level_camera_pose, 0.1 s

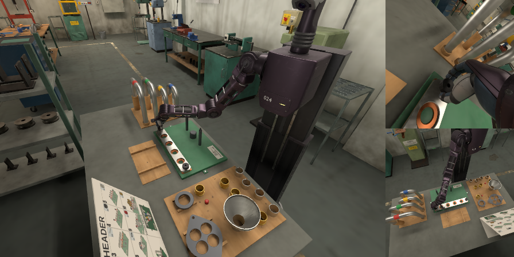R -204 693 930, 0 100 0, -48 0 88, 35, tips 13 15 105, 20 63 105, 6 63 105, -9 34 54, -18 33 47. Base. Camera 741, 0 60 80, 100 -1 0
R449673482500600500452500588035t500500500i500500500m500500500r500500500l500500500 B500500500

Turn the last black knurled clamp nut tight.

R452673486500600500450500587035t499500500r500500501l500500501
